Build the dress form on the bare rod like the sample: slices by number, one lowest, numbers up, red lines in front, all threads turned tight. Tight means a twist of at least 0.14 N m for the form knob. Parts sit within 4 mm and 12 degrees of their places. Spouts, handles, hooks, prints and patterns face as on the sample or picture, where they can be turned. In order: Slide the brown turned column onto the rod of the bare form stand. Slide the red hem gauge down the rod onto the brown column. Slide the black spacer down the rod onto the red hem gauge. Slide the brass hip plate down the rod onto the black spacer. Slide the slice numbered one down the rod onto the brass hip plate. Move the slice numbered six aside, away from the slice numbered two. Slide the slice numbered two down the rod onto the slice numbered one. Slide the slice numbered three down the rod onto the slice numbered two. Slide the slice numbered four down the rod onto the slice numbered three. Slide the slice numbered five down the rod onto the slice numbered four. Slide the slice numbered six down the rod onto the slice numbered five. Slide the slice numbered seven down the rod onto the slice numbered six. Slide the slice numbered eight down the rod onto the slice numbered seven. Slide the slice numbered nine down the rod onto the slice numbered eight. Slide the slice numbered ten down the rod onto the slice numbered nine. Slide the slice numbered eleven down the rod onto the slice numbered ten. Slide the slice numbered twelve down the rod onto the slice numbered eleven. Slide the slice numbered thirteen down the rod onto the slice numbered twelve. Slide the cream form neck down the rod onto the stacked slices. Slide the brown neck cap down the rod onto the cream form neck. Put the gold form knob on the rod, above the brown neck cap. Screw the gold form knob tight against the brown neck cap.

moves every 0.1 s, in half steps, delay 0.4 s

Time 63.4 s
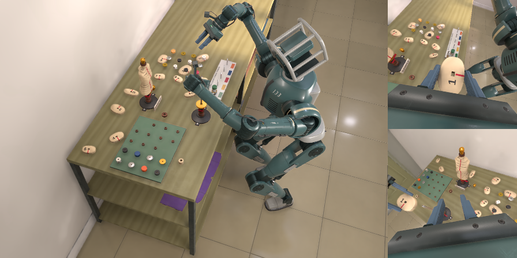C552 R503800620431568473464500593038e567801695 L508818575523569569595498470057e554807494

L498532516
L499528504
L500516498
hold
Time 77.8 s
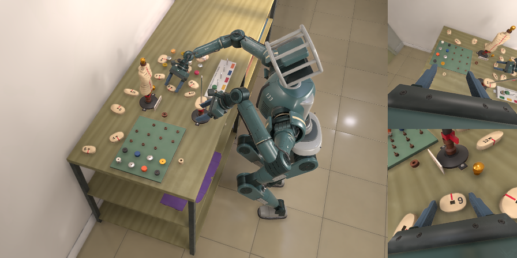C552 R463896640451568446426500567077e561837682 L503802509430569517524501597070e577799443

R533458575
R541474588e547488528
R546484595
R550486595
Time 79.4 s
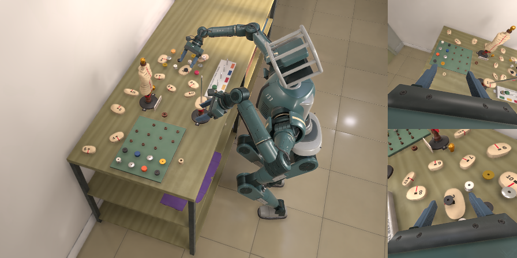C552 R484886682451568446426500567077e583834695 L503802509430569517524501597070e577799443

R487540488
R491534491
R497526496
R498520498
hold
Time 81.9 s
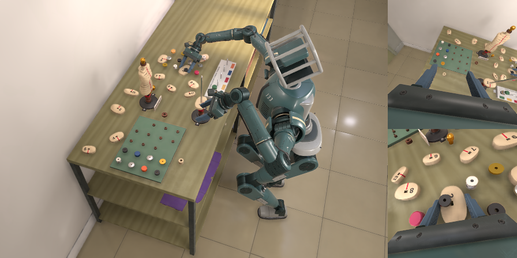C552 R482896680451568445426500567058e579838694 L503802509430569517524501597070e577799443

R490500485
R490500485
R492500485
R492500485
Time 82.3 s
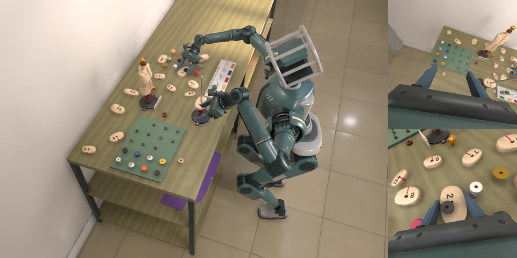C552 R480896676451568445425500567058e578838693 L503802509430569517524501597070e577799443

R492500485
R490500483
R490500483
R490500485
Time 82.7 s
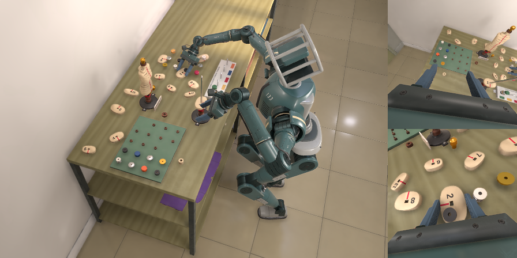C552 R478896673451568445426500567058e576837692 L503802509430569517524501597070e577799443

R492500487
R492500485
R490500483
R490500485
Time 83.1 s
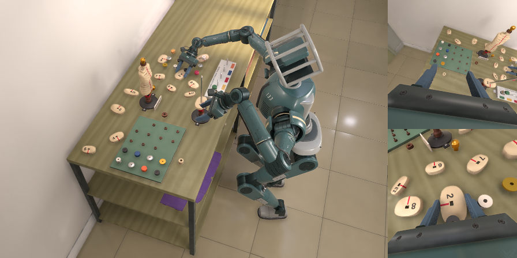C552 R476896669451568445425500567058e575837691 L503802509430569517524501597070e577799443

R495498491
R498496498
R500488500
R500478500
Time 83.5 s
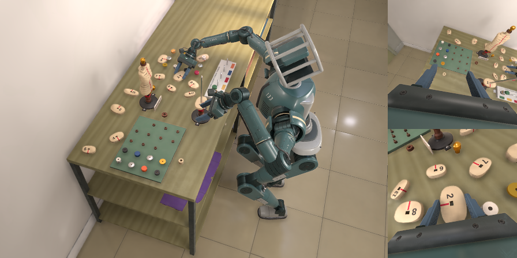C552 R474896666451568445425500567058e573837690 L503802509430569517524501597070e577799443

R500460500
R502442498
R508424485500498500500
R514418466500494500500e517460506
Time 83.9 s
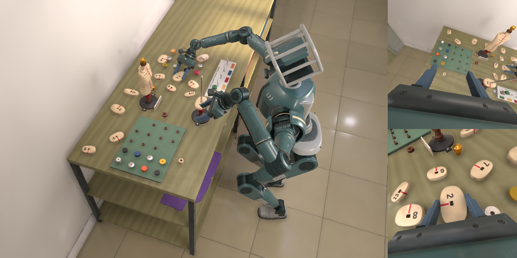C552 R473895664451568445426500567058e573837690 L503802509430569517524501597070e577799443

R521416448500492500500
R524420439500490500500
R527420433500490500500
R527420433500490500500
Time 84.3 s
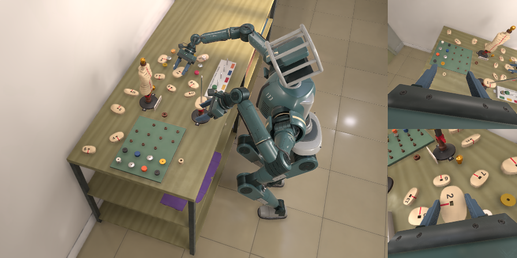C552 R474883663451568445425500566058e575832692 L503802509430569517524501597070e577799443

R525420431500490500500
R525422431498488500500
R525424431498488500500
R525424429500488498500
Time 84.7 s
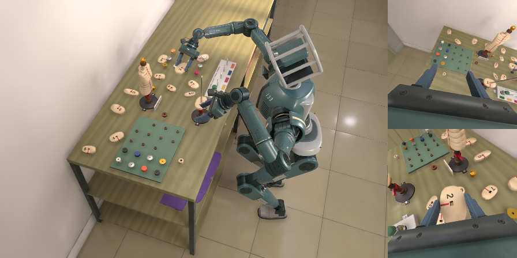C552 R479866651455568442421500561058e579825693 L503802509430569517524501597070e577799443

R527426427500488500500e488462486
R528428425500488500500
R530432423500488500500
R532434421500488500500
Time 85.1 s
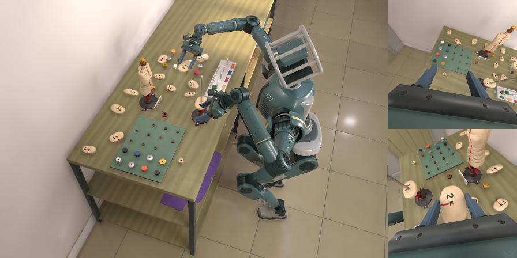C552 R485849636459568439417500555058e579820692 L503802509430569517524501597070e577799443

R532436419498488500500
R533438417498488500500
R535444418500490500500
R535448416500490500500e482458469
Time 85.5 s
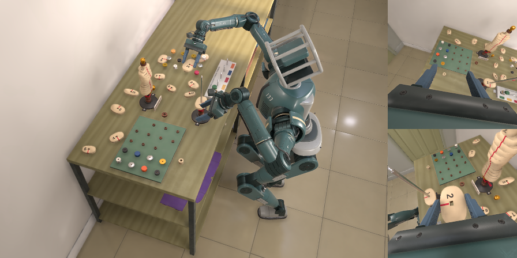C552 R491833620465568436412500548058e576812689 L503802509430569517524501597070e577799443

R534456422500490500500
R529466431500490500500
R523488446
R517508462498496500500
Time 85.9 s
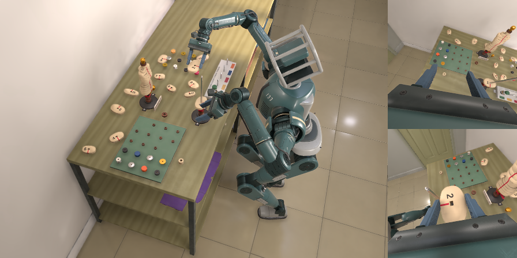C552 R498820603471568433408500540058e572805684 L503802509430569517524501597070e577799443

R508522481
R502524496
R500516502
hold
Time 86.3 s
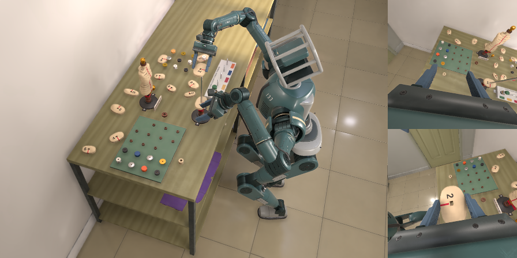C552 R505813588475568431406500534058e568798678 L503802509430569517524501597070e577799443

hold
hold
R500500498
R500502498
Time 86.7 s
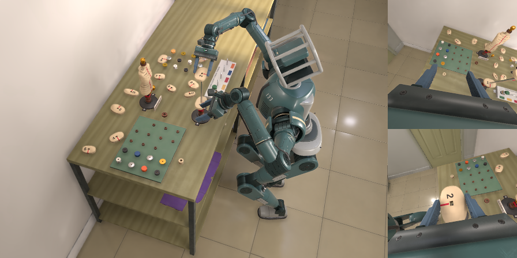C552 R506817586476568430406501533058e568800679 L503802509430569517524501597070e577799443

R500504498
R500508500
R500512502
R500512500
R500512500
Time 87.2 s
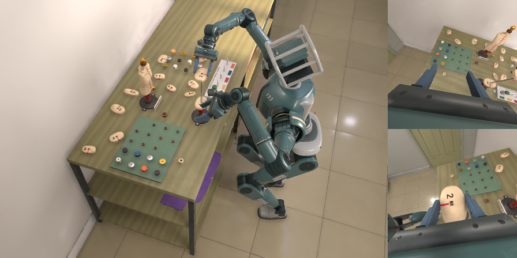C552 R506818585476568431406501533058e568800678 L503802509430569517524501597070e577799443

R500512500
hold
hold
hold
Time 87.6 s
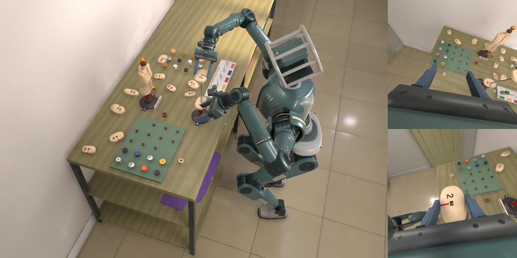C552 R506820585476568431406501533058e568801679 L503802509430569517524501597070e577799443

R500504500
R500510500
R500528500
R500548500e501512508
R500570500e501518510
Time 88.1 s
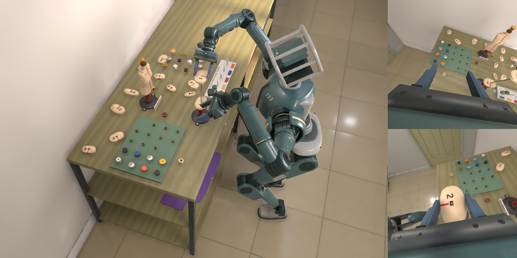C552 R506822586476568431406501533058e568801679 L503802509430569517524501597070e577799443

R500584500e498528512
R500598500e495536511
R500602500e493534509
R500596500e491530505
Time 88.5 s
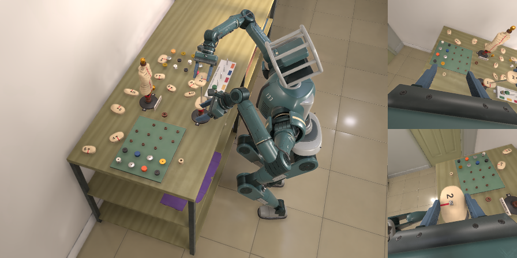C552 R506827586476568431406501533058e568803680 L503802509430569517524501597070e577799443

R500584500
R500570500
R500556500
R500540500
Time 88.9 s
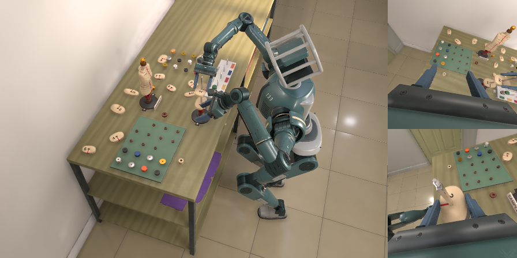C552 R506847586476568430406501533058e567810683 L503802509430569517524501597070e577799443

R500526500
R500512500
hold
hold
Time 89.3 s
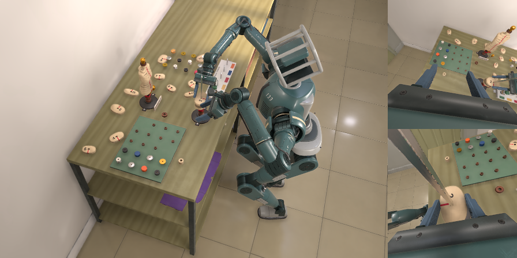C552 R506863585476568430406501533058e565815683 L503802509430569517524501597070e577799443

R500500500500500500513
hold
hold
hold
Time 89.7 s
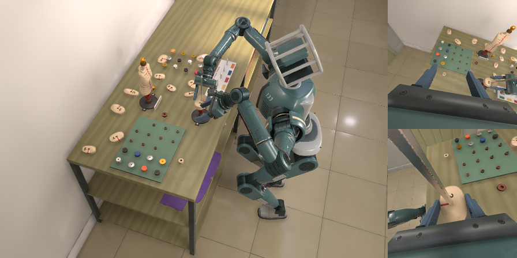C552 R506866585476568430406500533058e564817683 L503802509430569517524501597070e577799443

hold
hold
R507482521 L487520478500496500500
R515464544 L473542456500492500500
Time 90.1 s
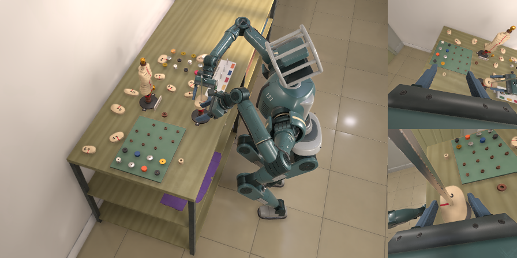C552 R506866585476568430406500533071e564817683 L503802509430569517524501597070e577799443

R521450559500502500500 L465556441500488500500
R522444563500506500500 L462558437500486500500
R518442561500518500500 L460562432500486500500
R511442554500530500500e562484522 L460564432500486500500
R506440549502536500500 L462566435500486500500
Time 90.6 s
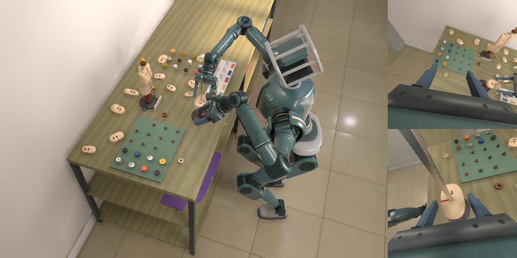C552 R507863590475568430406500534071e569817686 L500806505430569515522501598070e577803441

R504438547502538500500 L462566435500484500500
R502438547500538498500 L464568435500482500500
R502436545500538500500 L466568435500482500500
R503434543500538500500 L468568435500482500500
